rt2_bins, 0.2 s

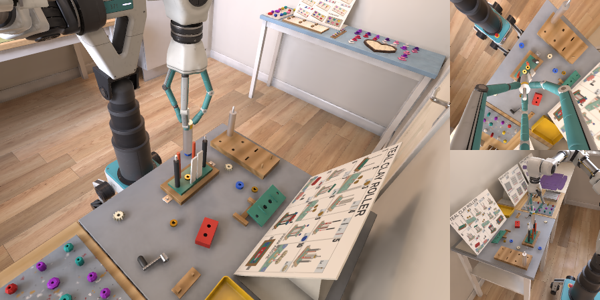R 471 -98 242, 0 1 -100, 99 15 0, 20, tips 0 -17 199, 14 8 199, -14 8 199. Base. Camera 835 -450 637, -41 60 -69, 76 64 10

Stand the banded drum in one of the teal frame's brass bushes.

0 128 128 107 128 128 128 247 128 128 128 128 128 128 128 128 128 128 128 128
